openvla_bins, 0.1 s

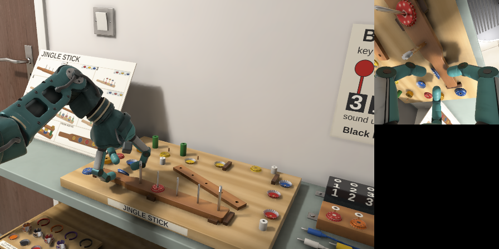R -157 110 777, 8 85 53, -100 8 2, 46, tips 0 -31 136, 27 16 136, -27 16 137. Base. Camera 414, 5 -94 -33

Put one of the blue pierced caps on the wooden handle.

129 127 131 128 128 128 80 128 128 128 128 128 128 128 128 128 128 128 128
